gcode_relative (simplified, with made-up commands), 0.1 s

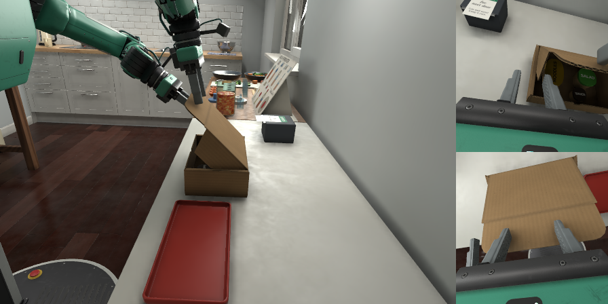R 560 54 222, 21 -3 -98, -13 -99 0, 70. L 550 173 160, 80 -9 -59, -10 -100 1, 36. Base. Camera 546 -657 383, 12 90 -41, 99 -11 4

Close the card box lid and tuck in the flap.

T1 G91 G1 X-8.8 Y1.2 Z-12.9 A0.3 B1.4 C0.0 S70.4
T2 G91 G1 X6.3 Y15.3 Z2.6 A2.0 B2.5 C-2.1 S36.1
